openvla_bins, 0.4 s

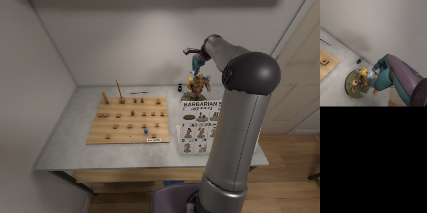R 196 -198 812, 0 67 74, -6 -74 67, 14, tips 15 26 124, 15 65 125, 7 45 62, -10 43 55, -22 42 51. Base. Camera 760, 0 -66 -75

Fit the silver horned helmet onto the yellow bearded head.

153 121 137 129 127 127 1 128 128 128 128 128 128 128 128 128 128 128 128 128 128 128 128 128 128
